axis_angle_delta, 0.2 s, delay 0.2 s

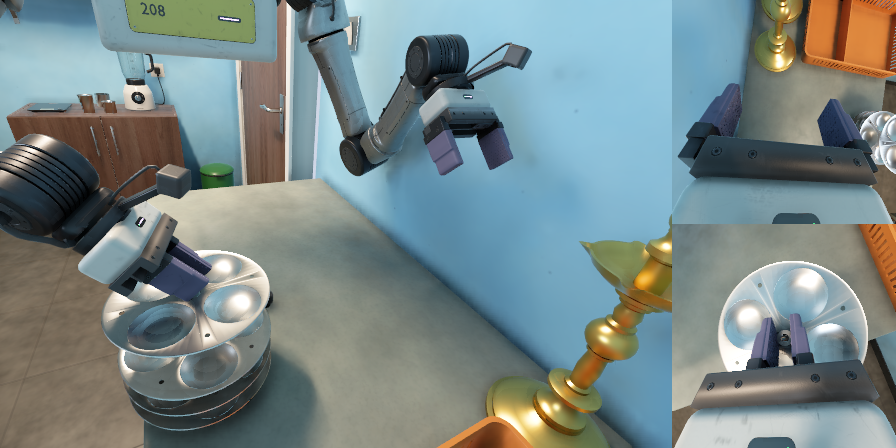R 449 -77 188, 18 68 -71, 97 -25 0, 17. L 490 317 326, 72 0 -70, 0 -100 0, 94. Camera 793 -79 448, -76 44 -48, 45 89 9

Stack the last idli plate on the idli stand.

right position: 0.0 0.0 -0.9; gripper: 0.0
left position: 0.0 0.0 0.0
